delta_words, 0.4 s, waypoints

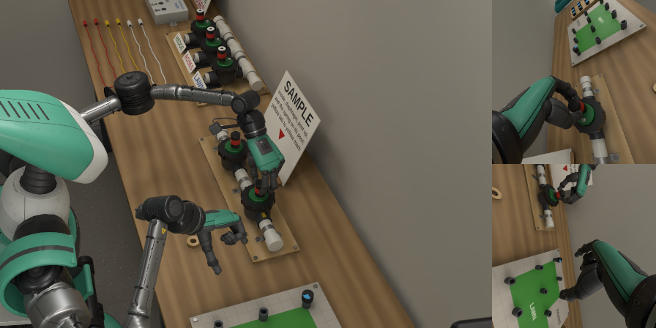R -1 1071 854, 41 87 -28, 56 0 83, 56, tips 15 -2 124, 15 95 125, 6 43 74, -10 40 66, -21 39 59. L 72 1181 1164, -1 100 1, -56 -1 83, 19, tips 16 -30 124, 23 -64 125, 6 -64 125, -10 -43 56, -22 -41 51. Base. Camera 1317, 2 69 72, 100 -3 0

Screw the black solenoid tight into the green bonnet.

R near 1 close 1t500500500i500500500m500500499r500500500l500500499 L right 2 up 2 cw 40 close 16t500473490i498512496m499513495r500500500l500500500 B500500500
